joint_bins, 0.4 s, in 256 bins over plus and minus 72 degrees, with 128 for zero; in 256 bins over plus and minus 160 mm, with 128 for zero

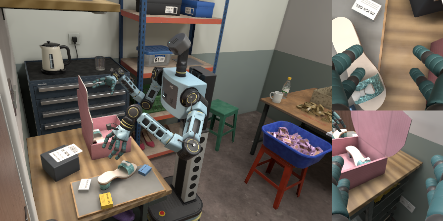R joints 4 17 37 125 -90 86 -140, 455 -277 213, 66 74 -14, 75 -64 16, 112, tips 19 -66 131, 19 66 131, -19 66 131, -19 -66 131. L joints 41 47 -27 114 -136 98 -48, 548 279 123, 52 6 -85, 12 -99 1, 65, tips 19 41 131, 19 -40 131, -19 -41 131, -19 41 131. Torso joints 713. Base. Camera 768 1182 823, -43 -78 -45, -90 43 9

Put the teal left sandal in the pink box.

128 128 128 128 128 128 128 255 128 128 128 128 128 128 128 128 128 128 128 128 130 136 123 118 126 126 144 149 128 128 128 128 128 128 128 128 128 128 128 128 127 128 128 128
